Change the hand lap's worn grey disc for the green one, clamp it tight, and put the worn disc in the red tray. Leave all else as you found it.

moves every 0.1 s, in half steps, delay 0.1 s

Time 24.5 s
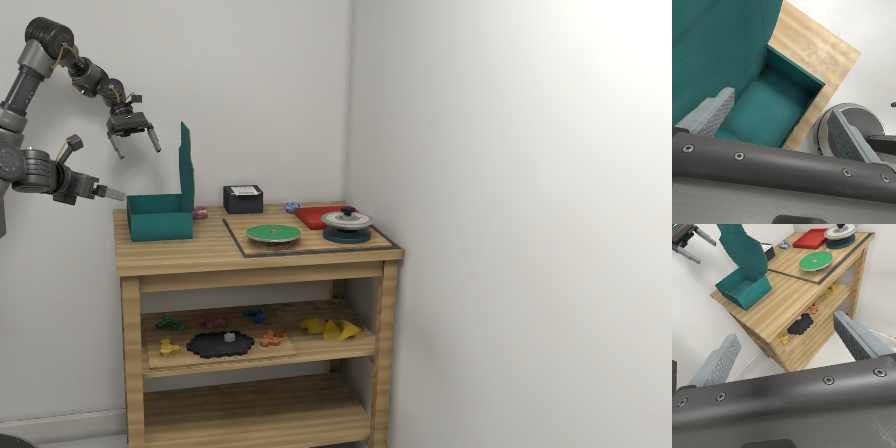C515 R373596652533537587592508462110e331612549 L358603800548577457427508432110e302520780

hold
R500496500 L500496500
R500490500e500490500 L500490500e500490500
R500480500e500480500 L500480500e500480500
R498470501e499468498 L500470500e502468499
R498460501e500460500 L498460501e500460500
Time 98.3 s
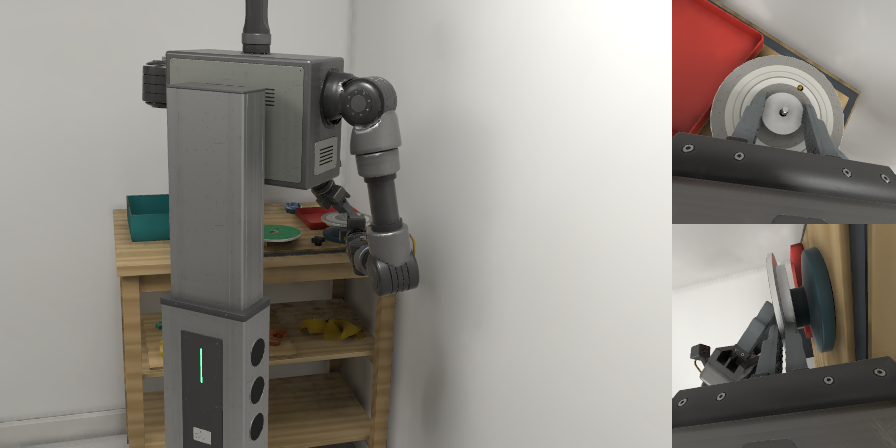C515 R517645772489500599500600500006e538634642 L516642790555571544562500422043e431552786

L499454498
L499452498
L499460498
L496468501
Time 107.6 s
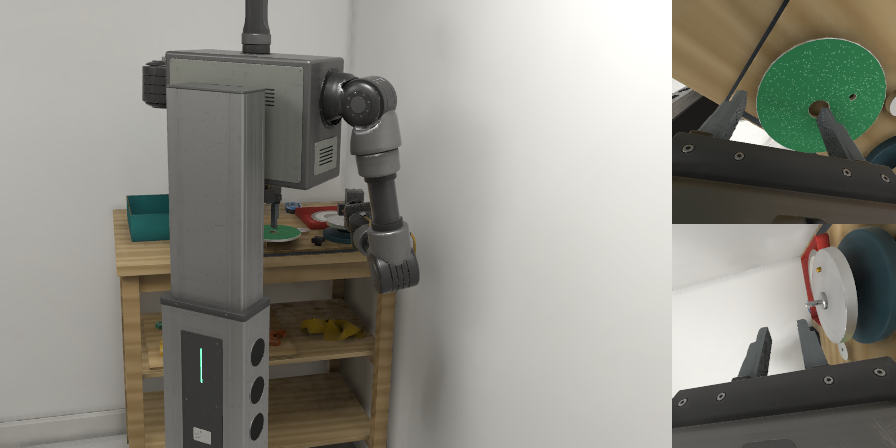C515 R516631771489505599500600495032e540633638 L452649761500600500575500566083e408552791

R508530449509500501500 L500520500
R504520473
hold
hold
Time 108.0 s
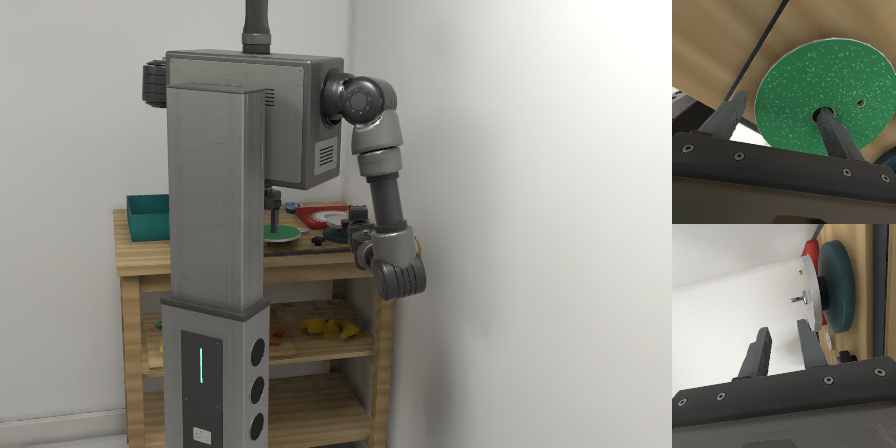C515 R518636762489500599500600500032e540632631 L452653761500600500575500566083e408554791

hold
L500500500500500500460
L500500500500500500460
L500500500500500500460
hold
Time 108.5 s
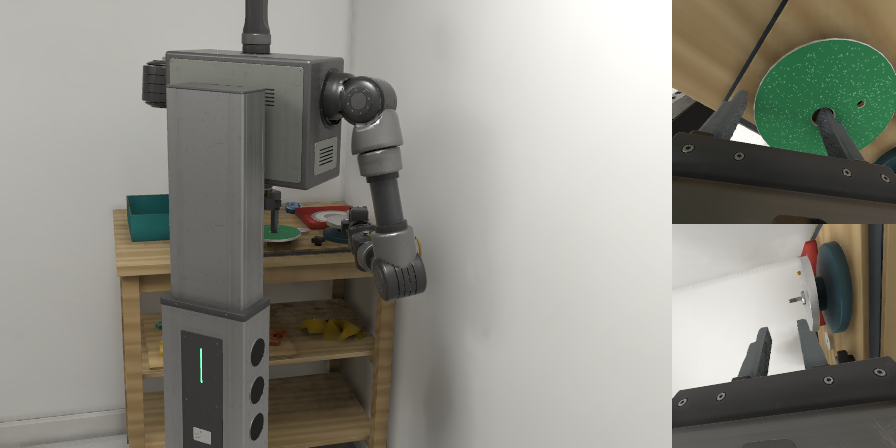C515 R518636762489500599500600500032e540632631 L452653761500600500575500566071e408554791

L500500500500500500460
L500500500500500500490
L500496500500500500490
L500474500500500500490
L502446499
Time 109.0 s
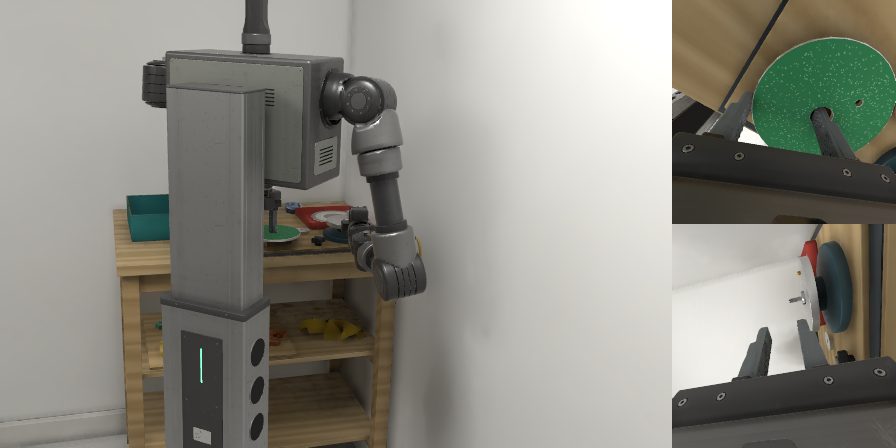C515 R518636762489500599500600500032e540632631 L452651761500600500575500566070e408553791

L510420505500504500500
L521412512500512500500e509426503
L549428528500530500500e527434499
L576454544500546500500e545454496
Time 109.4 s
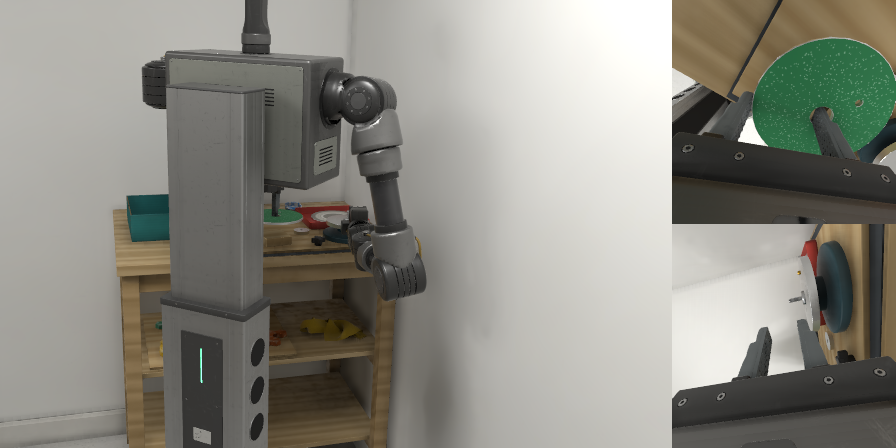C515 R517636762489500599500600500032e540632631 L456637763500600500580501560070e410541792

L597482556500558500500e566478489
L603496563501560497500e573486484
L605502562501562497500e575490484
L605502562503562497500e583490477
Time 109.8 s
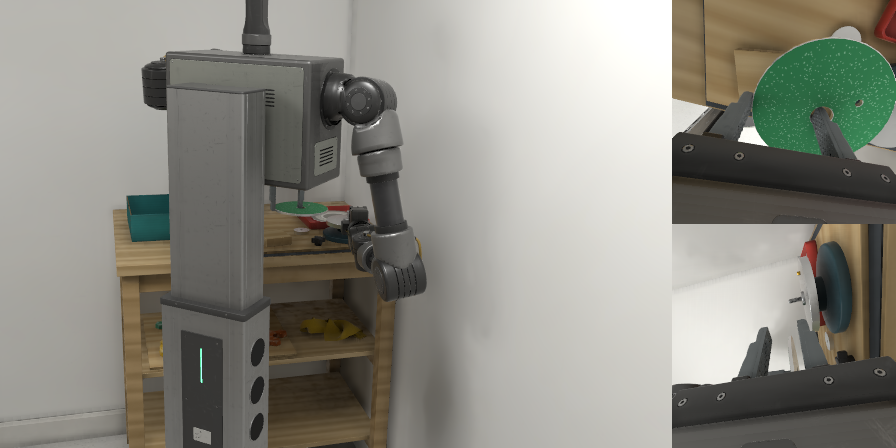C515 R518636762489500599500600500032e540633631 L475635775499600499597501524070e423537789

L602502561503562497500
L602504559501562497500
L595504557501558497500
R499500503 L587504551501552497500
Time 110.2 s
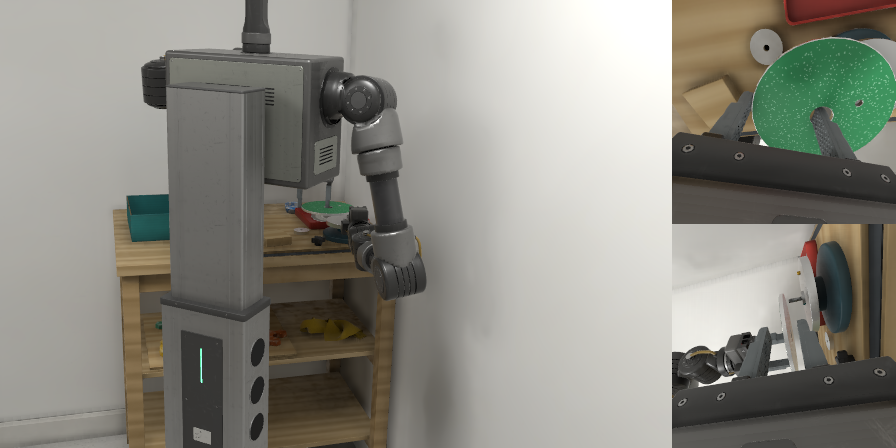C515 R518636762489500599500600500032e540632631 L494636786499600499599501484070e440537783

R498500513 L569502543501542497500
R496498525 L552500529501532497500
R495498535 L529498518501518497500
R494500538
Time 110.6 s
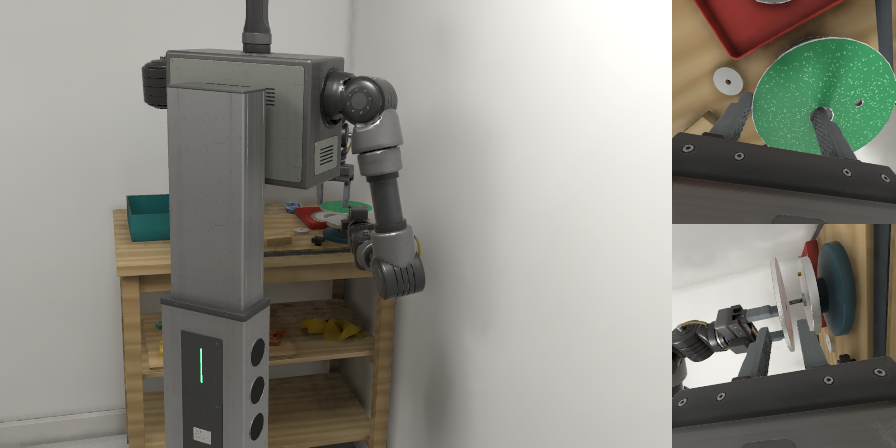C515 R517636766489500599500600500032e539633635 L504636792499600500592500462070e452538777

R495500535
R495500529
R497500518 L499498498
hold
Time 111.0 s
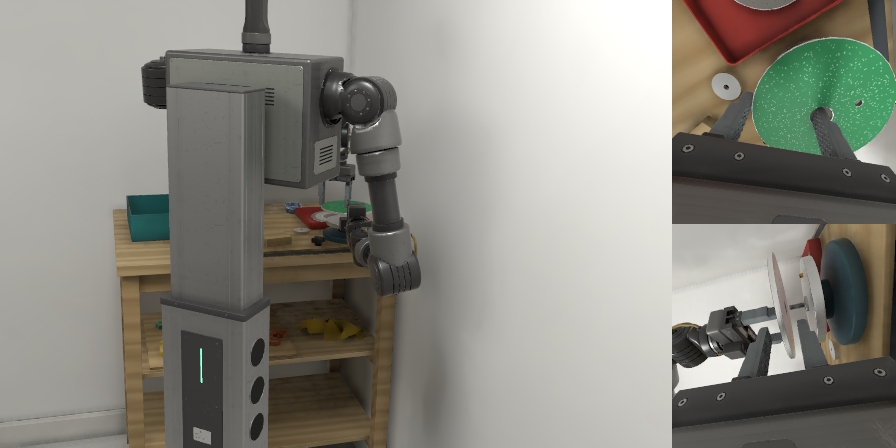C515 R516636772489500599500600500032e538633641 L504637793500600500592500462070e452538777

hold
hold
R500498500500500500468
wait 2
R499500498
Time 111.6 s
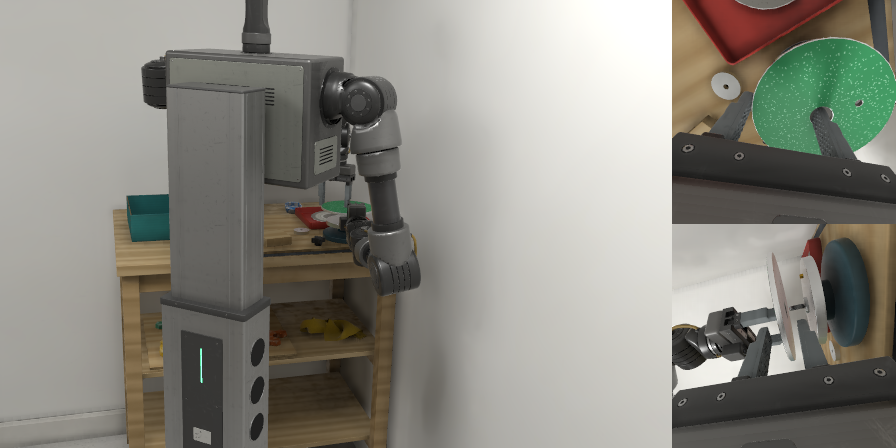C515 R516636772489500599500600500021e538633641 L504637793500600500592500462070e452538777

hold
hold
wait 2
L500500500500500500510
hold
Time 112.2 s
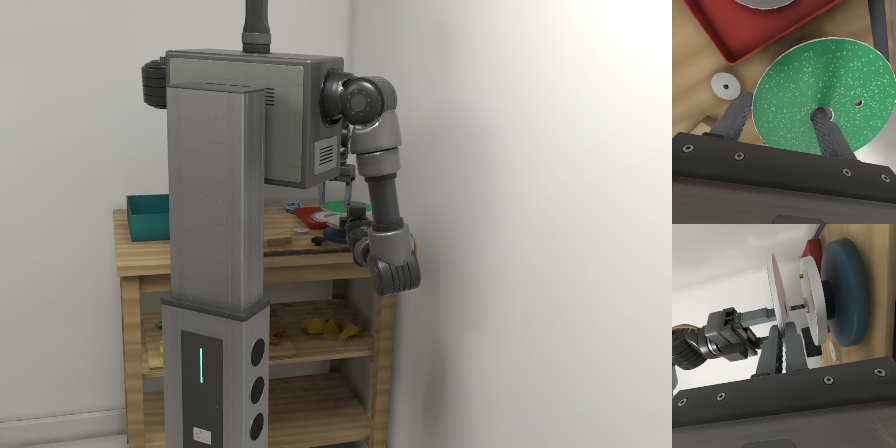C515 R516636772489500599500600500006e538633641 L504637793500600500592500462070e452538777

hold
hold
hold
hold
L499488498
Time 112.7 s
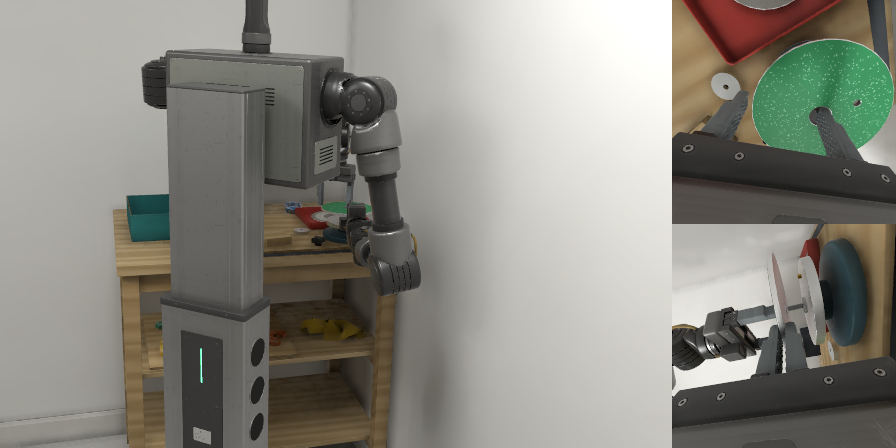C515 R516637772489501599500600499006e538633641 L504637793500600500592500462080e452538777

L497466499
L480458502511500496500
L447466507530498488500e416468545
R498504501 L417484511546498480500e388482556
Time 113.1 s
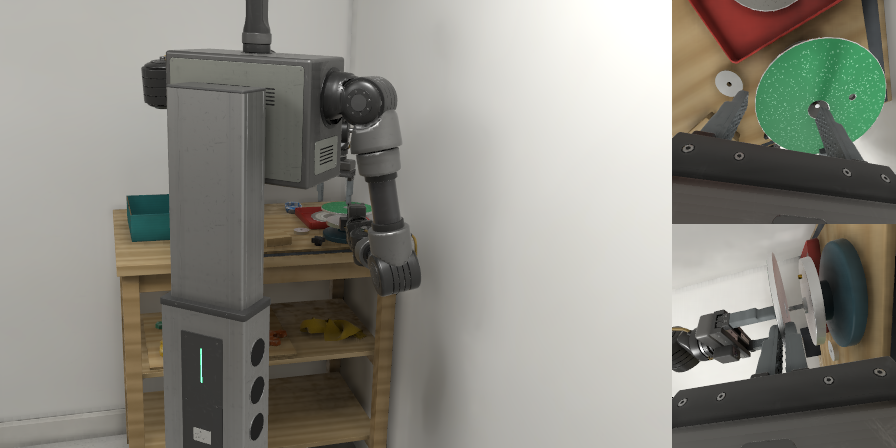C515 R517636772489501599500600499006e538633641 L503631793501600504592501462080e445533781

R496514501 L401496514556498477500e392492548
R496522501 L406518510559498474500e424512531
R501526497 L422544505559498476500e463542516
R503522497 L448562501554498478500
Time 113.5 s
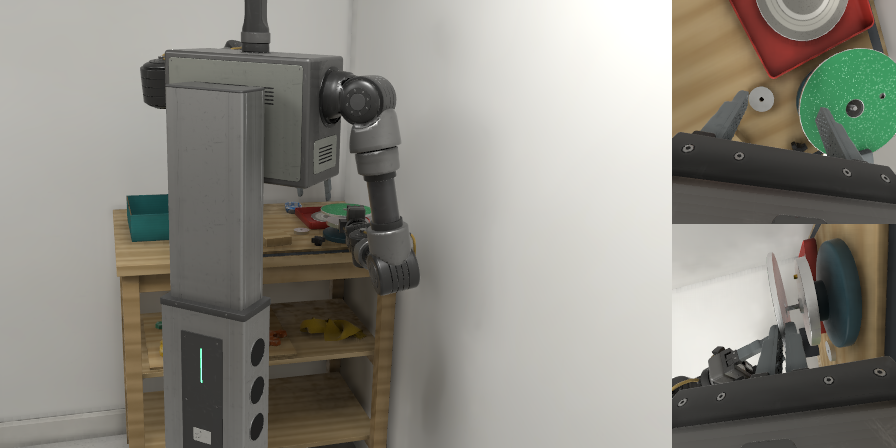C515 R516640772489501599500600499006e538634641 L485632795515591540593500464080e428535788

L477568499545500483500e515598495
L491566499534500487500e512604492
L497556499524500490500e505592490
R498498501 L497536499517500494500e500564494
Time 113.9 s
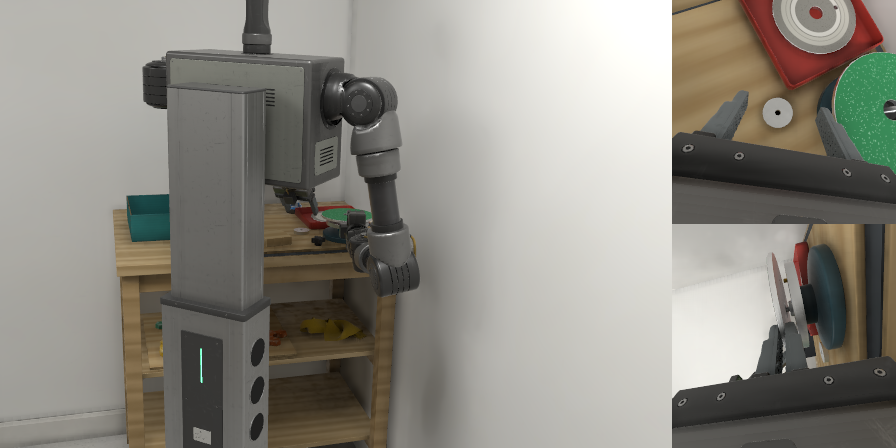C515 R517642772489501599500600499006e538634641 L480645795524575562593500464080e430552787

hold
hold
L500500500
hold
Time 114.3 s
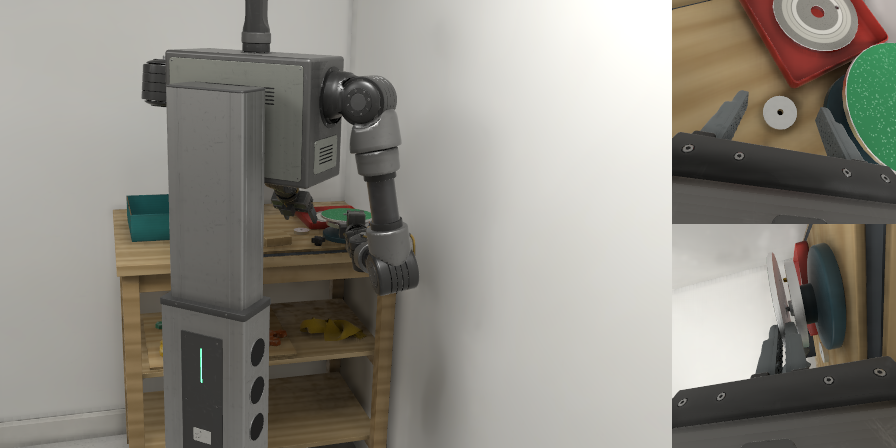C515 R516642772489501599500600499006e537633641 L480648795525571566593500464080e430557786

hold
hold
R502502499 L502520506500500500481e486520503
R502510499 L504540513e473536502
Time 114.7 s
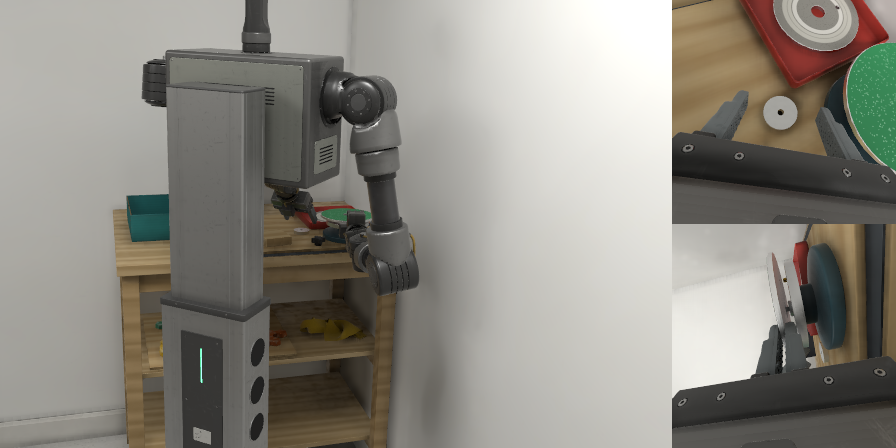C515 R516642772489501599500600499006e538633641 L480649795525571566593500464080e430558786

R502514499 L504550511e477540501
R498514501 L502540506
R500510500 L500524500
hold
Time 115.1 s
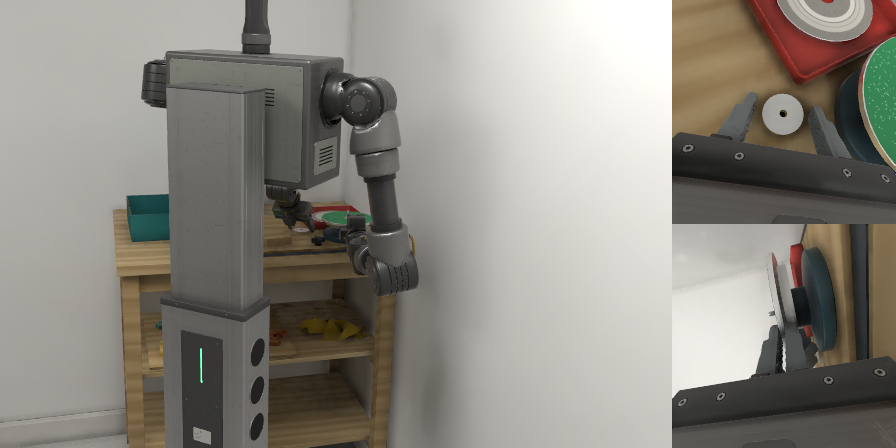C515 R517645772489500599500600500006e537634641 L481657797525571566593500464061e427564785

hold
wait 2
L500500500500500500460
L500500500500500500460
L500500500500500500460
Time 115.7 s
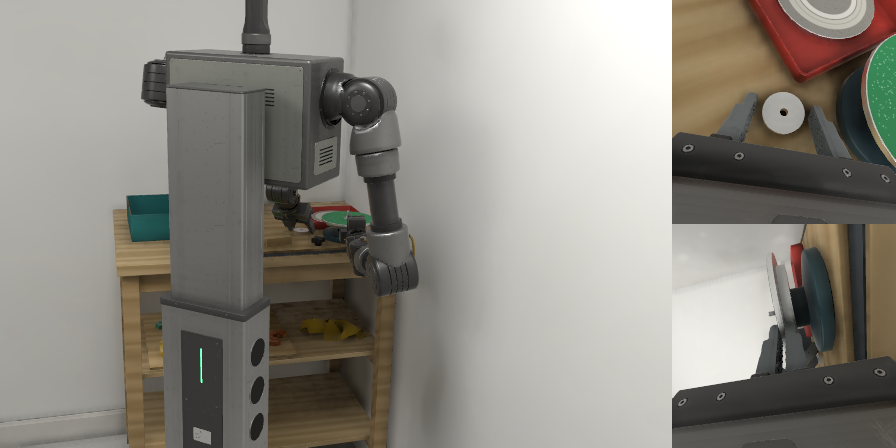C515 R517645772489500599500600500006e537634642 L481657797525571566593500464061e427564785

L500500500500500500460
L500498500500500500460
L500500500500500500490
L500484500500500500490
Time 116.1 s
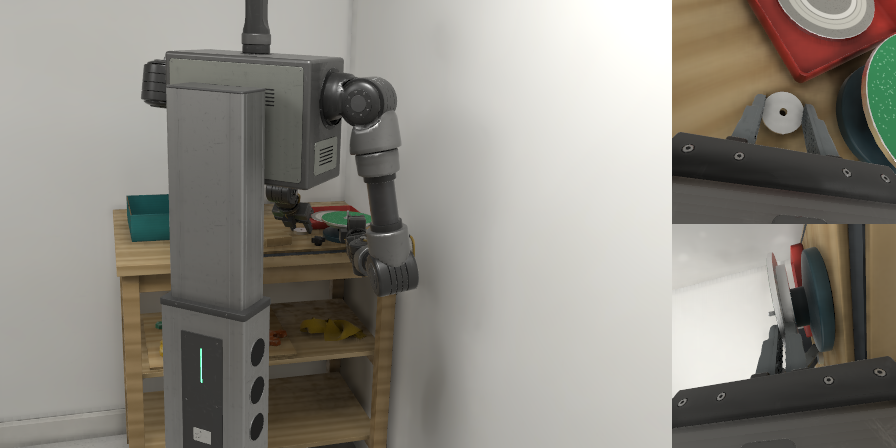C515 R517645772489500599500600500006e537634642 L481657797525571566593500464043e427564785

L500460500500500500490
L502426499
L504402499500502500500e503444509
L526396496500512500500
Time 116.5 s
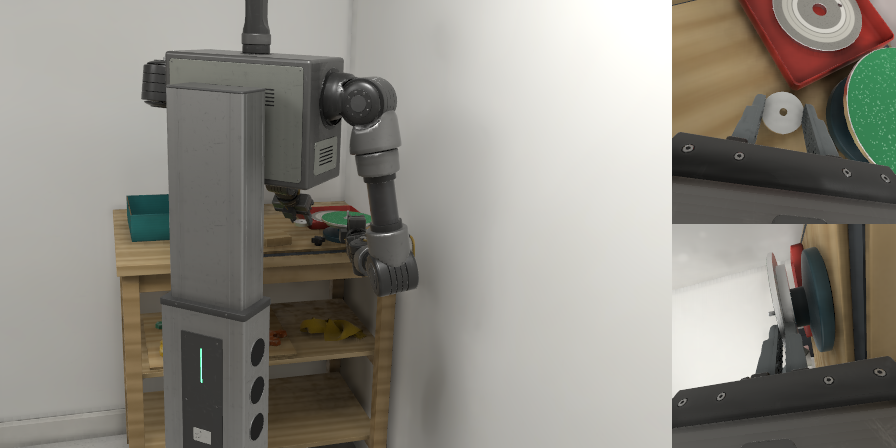C515 R517645772489500599500600500006e537634642 L481645797526571566593500463043e426558787

L559412489500526500500
L593444482500540500500
L616474476500548500500
L622492474500552500500e510484499
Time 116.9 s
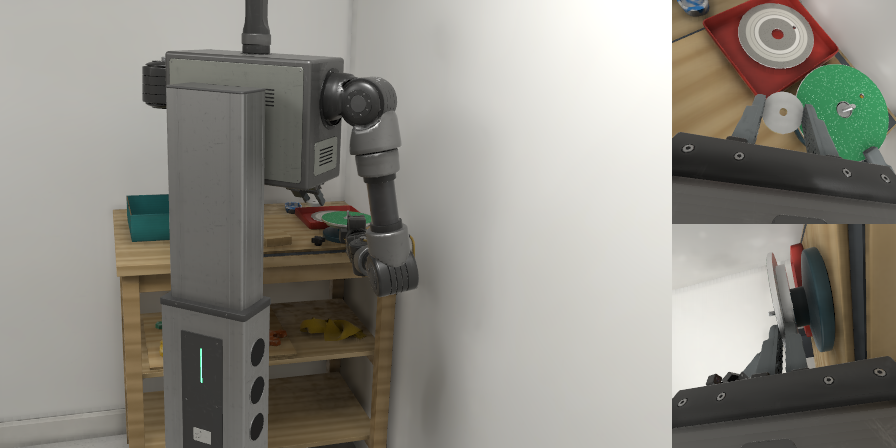C515 R517645772489500599500600500006e537634642 L496633794539571559583501444043e427548788

L616498474499550498500e518484496
L594502477499542498500
L564512483499530498500
L537514490499518498500
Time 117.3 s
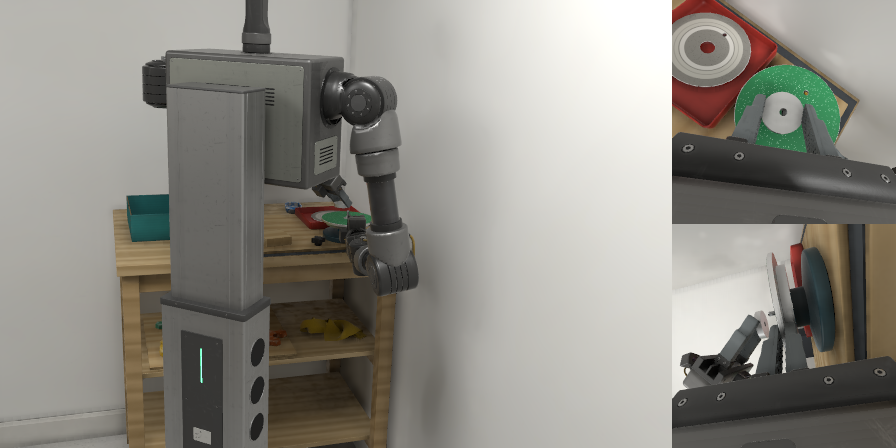C515 R517645772489500599500600500006e537634642 L514634790553571546565500424043e431547787

hold
L504504499499504498500
hold
hold
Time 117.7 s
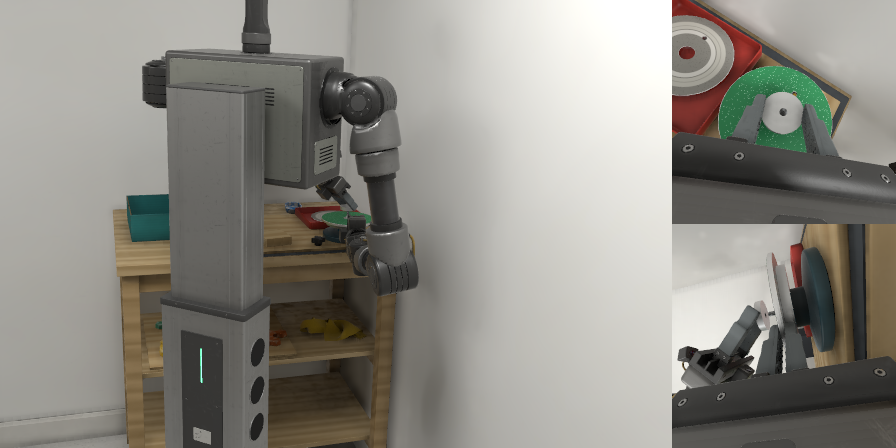C515 R517645772489500599500600500006e537634642 L516635789556571543562500421043e431548787

hold
L500502500
L500506500
L500510500
L500514500
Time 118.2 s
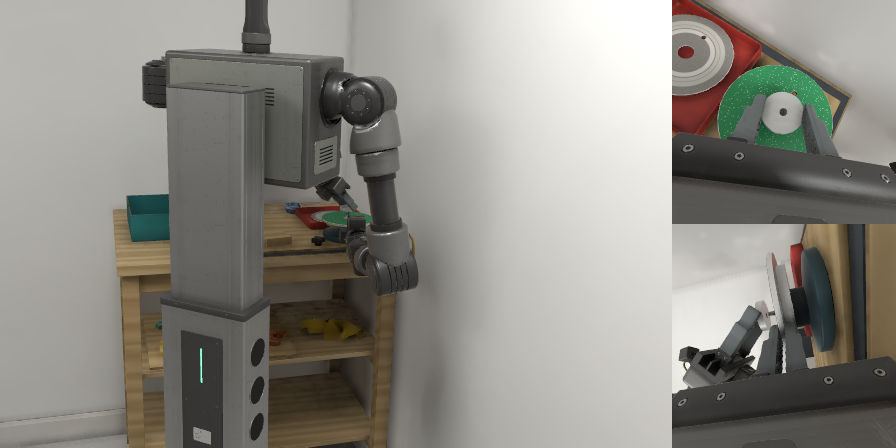C515 R517645772489500599500600500006e537634642 L516636789556571543562500421043e431549787

L500518500
L500522500
L498526501
L500520500
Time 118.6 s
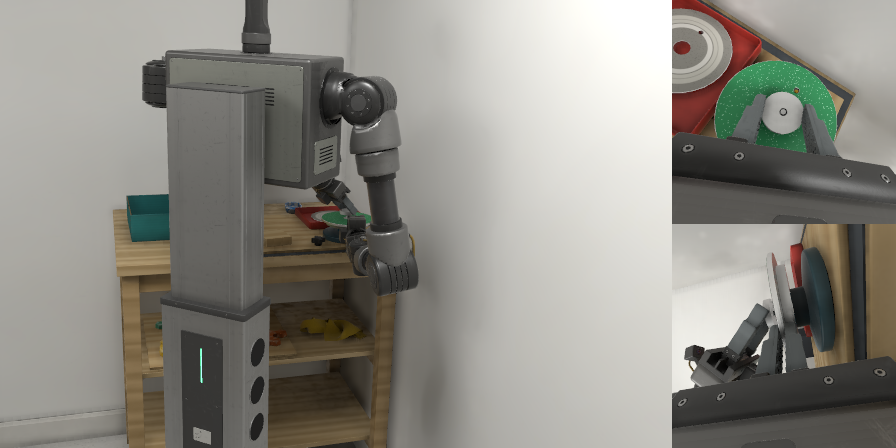C515 R517645772489500599500600500006e537634642 L516640789556571543562500421043e431552786

L500512500
L500504500
hold
hold
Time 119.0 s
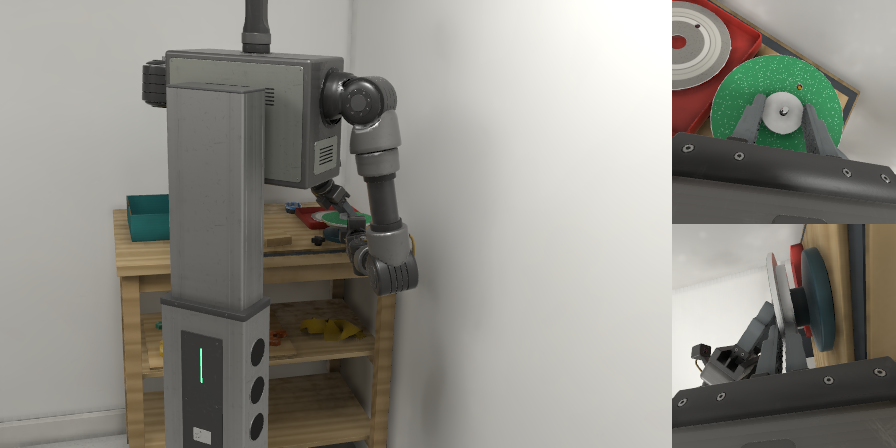C515 R517645772489500599500600500006e537634642 L516642789556571543562500421043e431553786

L500500500500500500515
hold
hold
hold
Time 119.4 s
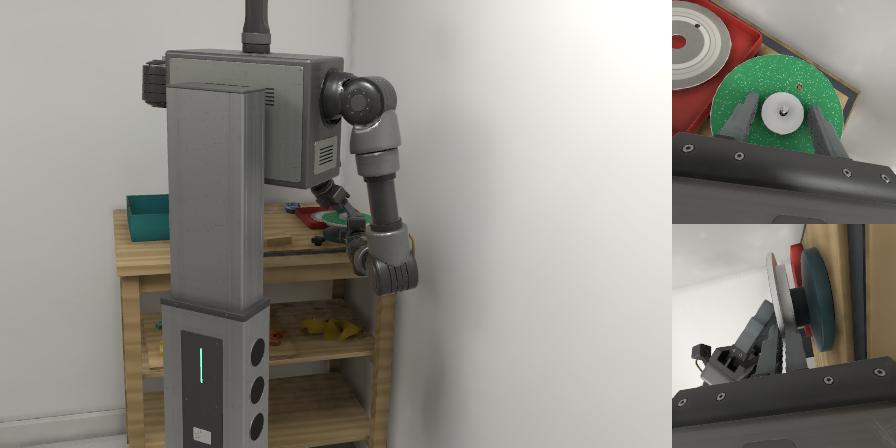C515 R517645772489500599500600500006e537634642 L516642789556571543562500421058e431553786

L497498499499500503500
L491478492494498508500
L485458486487492517500
L474454479480470521500e546446487
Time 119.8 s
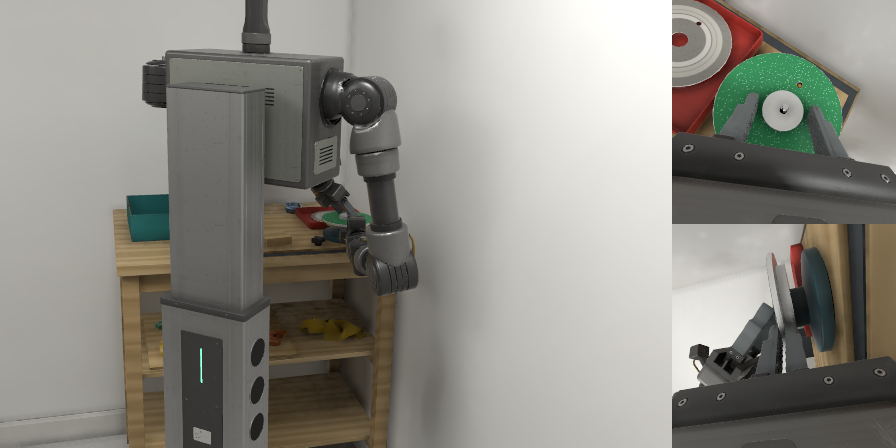C515 R517645772489500599500600500006e537634642 L514639788552575542563500422058e432550786

L464466474475446525500
L458482470474428523500
L458492470473418520500e584480460
Re502500499 L457498466472414516500e582460454
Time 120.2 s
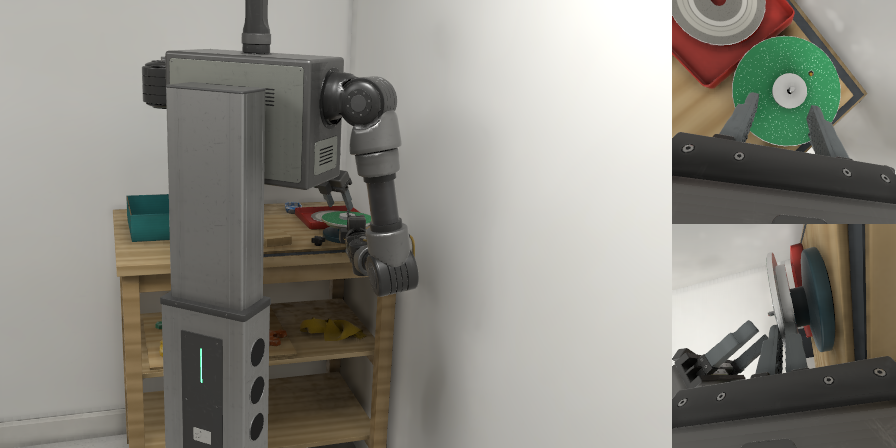C515 R517645772489500599500600500006e537634642 L507634783524588542588498453058e445544781

Re503500501 L459498465470414512500e570444456
L460500463469416508500e543460471
L462500462468416504500e520474485
L463500459468414498500e498492501
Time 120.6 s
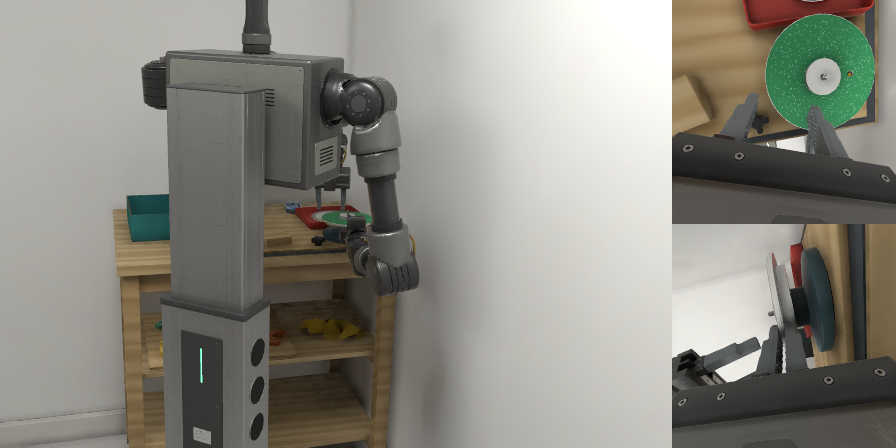C515 R517645772489500599500600500006e538634642 L500634776499596529600499507058e454536775

L468500460468416494500e484490509
L472508461471414489500e467504521
L476516466475412487500e453528530
L482534472480410485500e454552532
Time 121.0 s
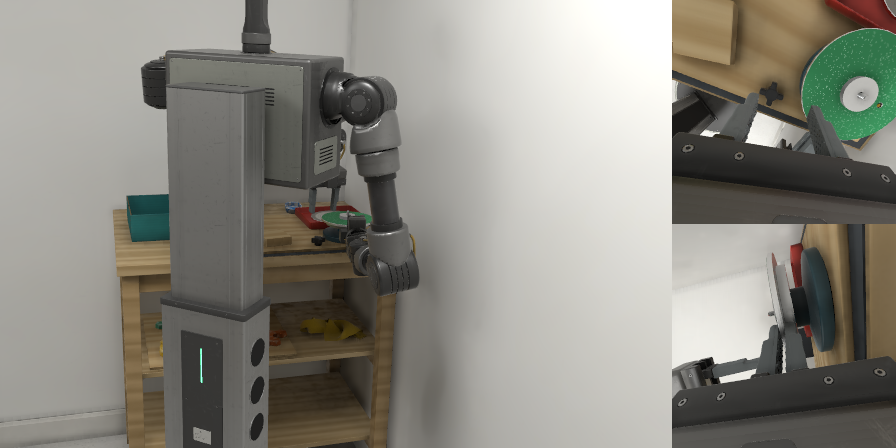C515 R517645772489500599500600500006e538634642 L495635769495599509580499560058e448537779

L487550481485414488500
L496554489492426490500
L499550496496444493500
L502530499499468496500
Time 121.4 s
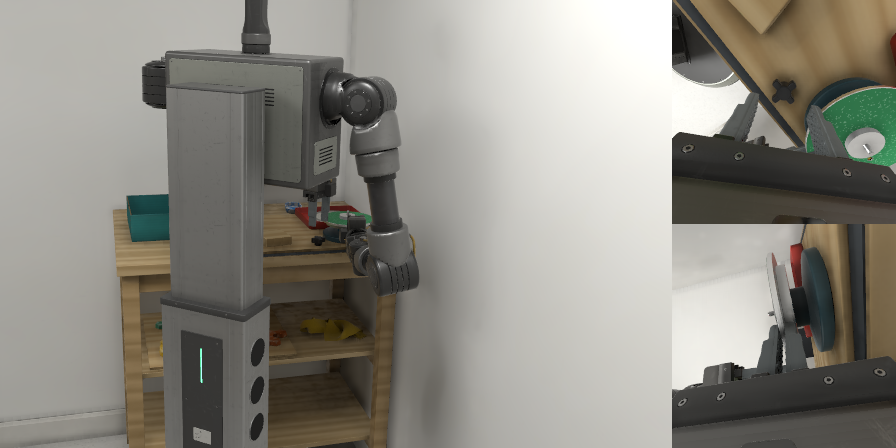C515 R517645772489500599500600500006e538634642 L493645766500600500542500591058e442548782

hold
L501502497500498500500
L499500498
hold
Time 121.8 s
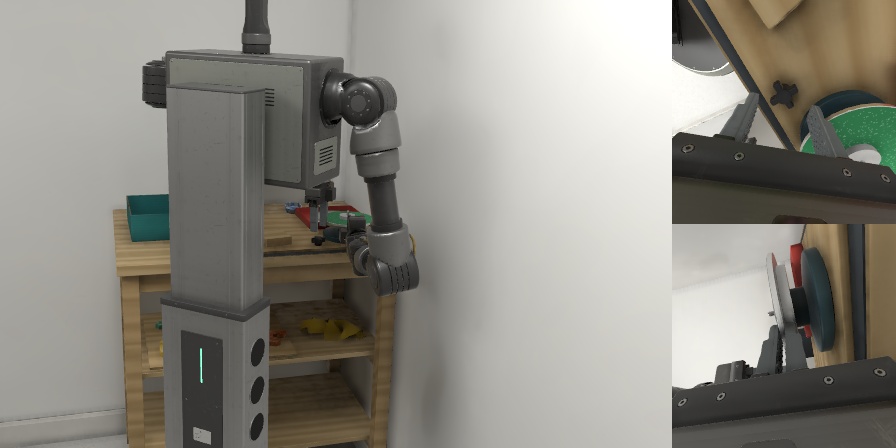C515 R517645772489500599500600500006e538634642 L493647766500600500536500593058e442550782

L498508501
L499524503
L498538501
L500542500
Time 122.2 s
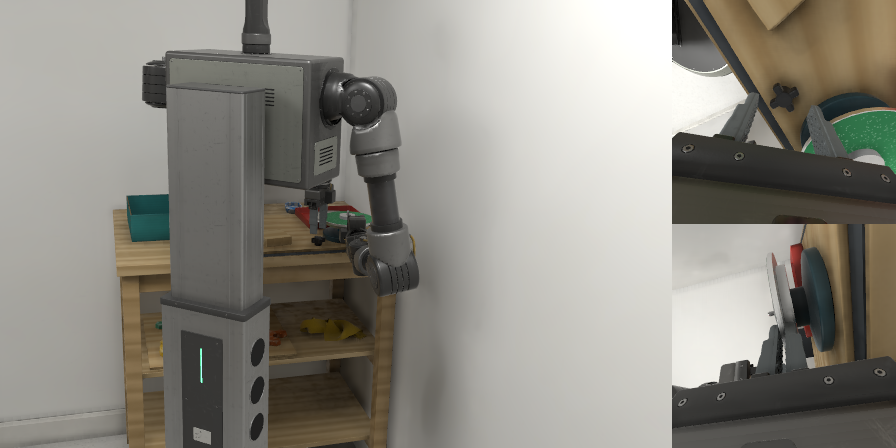C515 R517645772489500599500600500006e538634642 L493650766500600500536500593058e442553782

L500536500
L500530500
L500522500
L500512500
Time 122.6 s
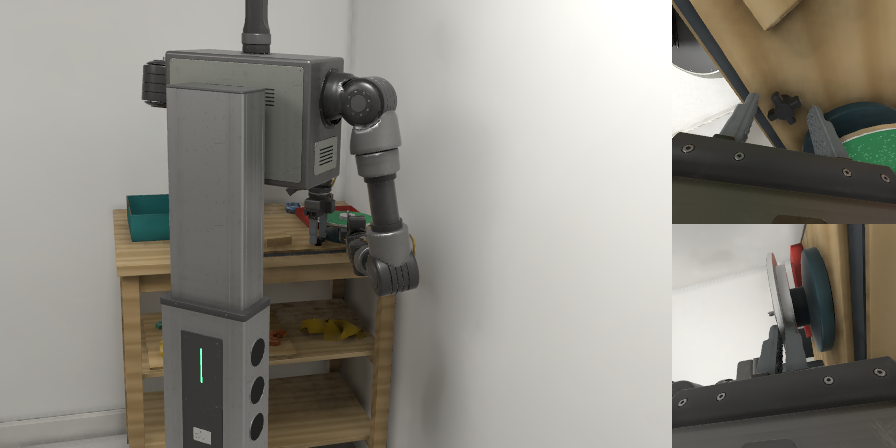C515 R517645772489500599500600500006e538634642 L493656766500600500536500593058e442557781

hold
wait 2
L500500500500500500460
L500500500500500500460
L500500500500500500460
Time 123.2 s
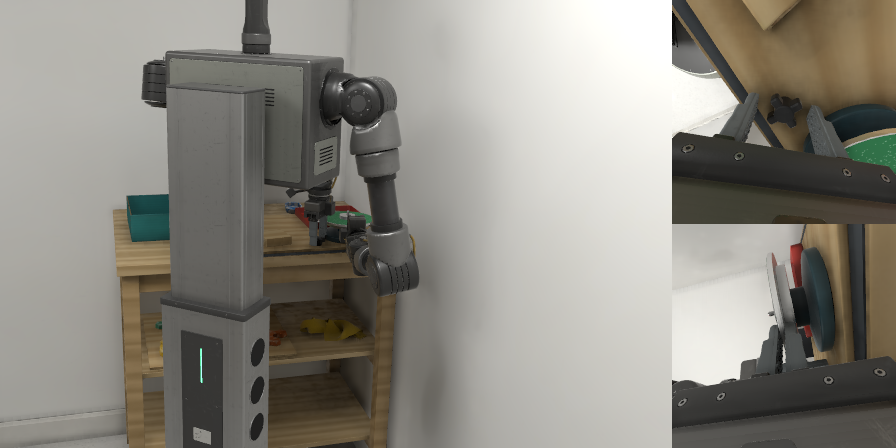C515 R517645772489500599500600500006e538634642 L493657766500600500536500593057e442558780

L500500500500500500460
L500500500500500500464
hold
L500486500500492500500
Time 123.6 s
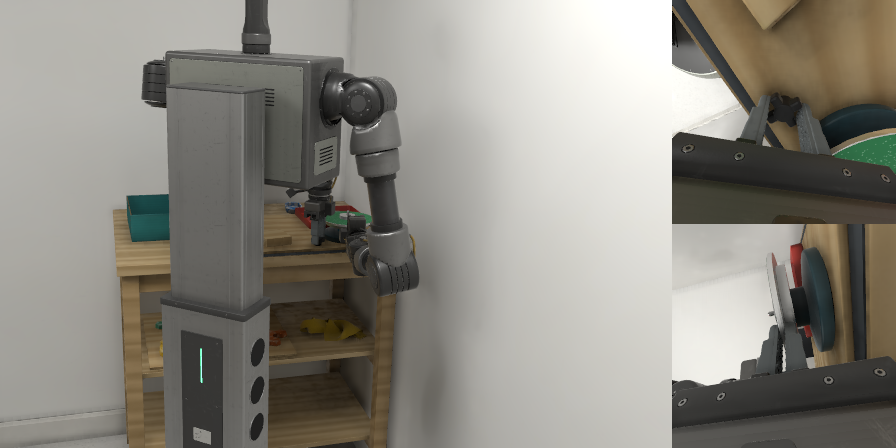C515 R517645772489500599500600500006e538634642 L493657766500600500536500593032e442558780

L500460500500476500500
L501428502500456500500e489458512
L503400503500438500500e494428513
L513398515500422500500e506410506
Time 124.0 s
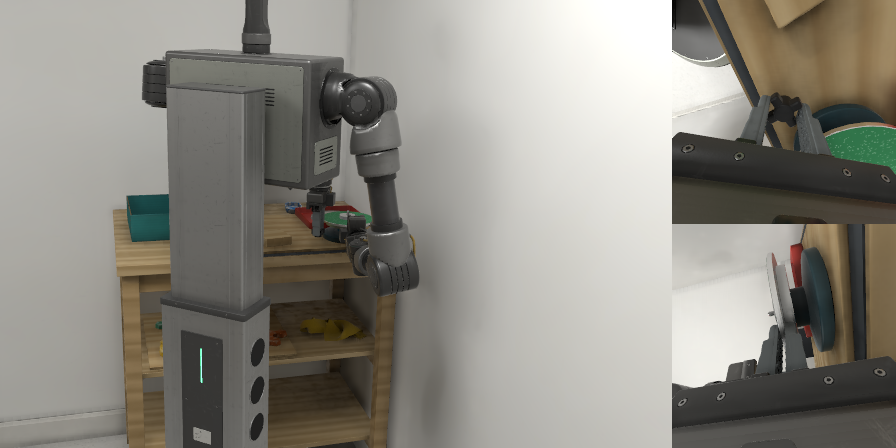C515 R517645772489500599500600500006e538634642 L493646766500600500512500599032e441551782

L532412532498408501500e518416496
Re498498501 L553442552498400501500e533452485
L569472570498398501500e547492476
L574494579500400500500e559516468
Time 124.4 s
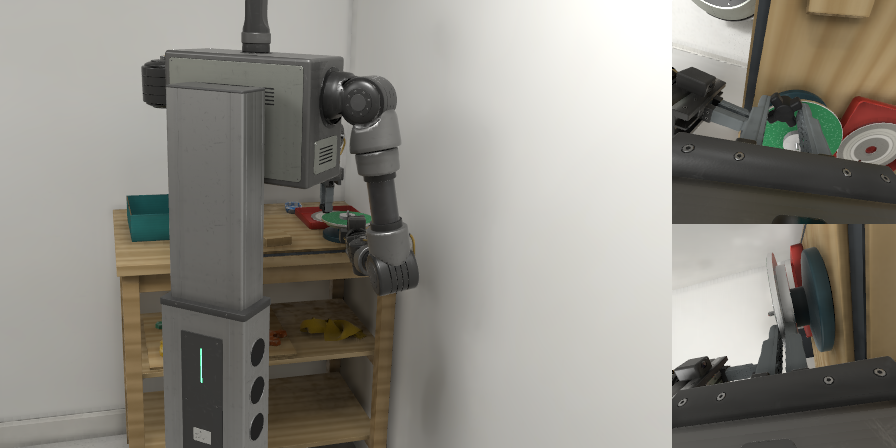C515 R517645772489500599500600500006e537634642 L502633775500600499451500587032e446540780

L571502575502408499500
L561506562502426499500
L542512543502448499500
L523516524502470499500
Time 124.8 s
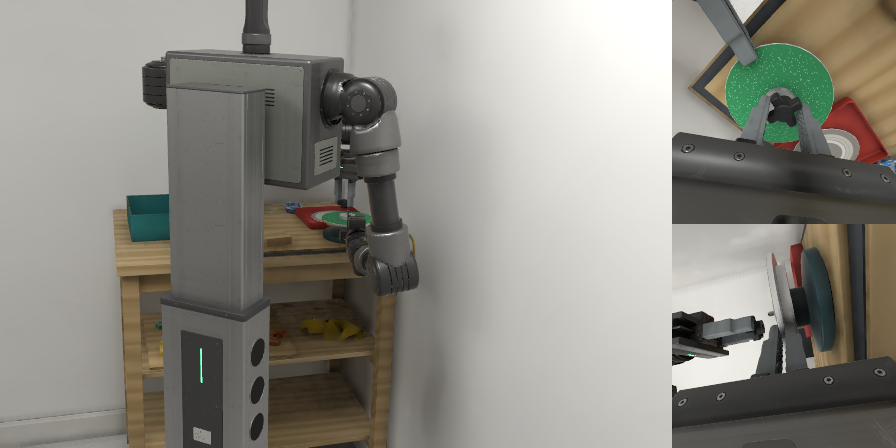C515 R517645772489500599500600500006e537634642 L513634787500600499415500552032e458545772

L510510511
hold
hold
hold
L500504500
